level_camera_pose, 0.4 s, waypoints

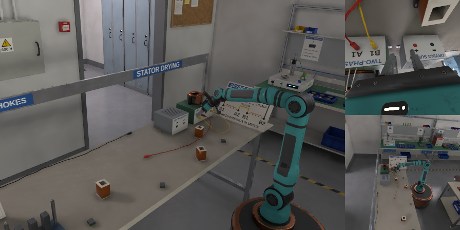R 234 820 1898, -57 78 26, -40 1 -92, 40. Base. Camera 949, 2 40 91, 100 -6 0
R558705724443578526460501408040 B500500500

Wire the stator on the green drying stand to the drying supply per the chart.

R532705691439580503496500400040
